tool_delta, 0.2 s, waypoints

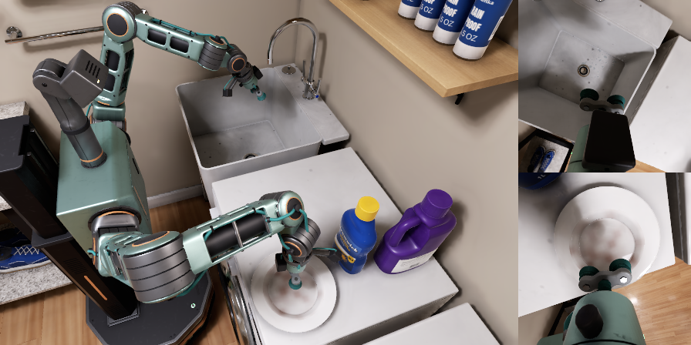R 88 814 369, 0 100 0, 16 0 -99, 40. L -2 712 1000, 41 87 29, 52 3 -85, 40. Camera 1755, 0 75 66, 100 0 0

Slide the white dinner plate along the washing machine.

R501504505500500500500 L479504497499482501500
